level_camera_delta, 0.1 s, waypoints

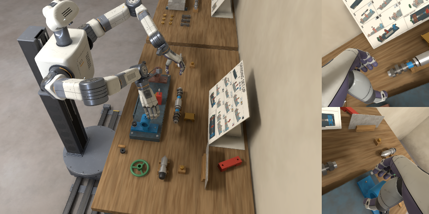R -41 998 892, 5 100 7, 42 4 -90, 62, tips 15 9 124, 21 85 126, 4 86 126, -13 86 121, -28 88 109. L 78 988 1188, -2 99 -13, -100 -1 7, 61, tips 15 -9 125, 21 -85 126, 4 -85 126, -12 -86 122, -28 -88 110. Base. Camera 1145, 0 74 68, 100 0 0

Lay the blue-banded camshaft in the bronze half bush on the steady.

R523507508501488498499t501500501i500499499m500500500r500500500 L528520459500498499501t500500500i500501500m500500500r500500500l500500500 B500500500
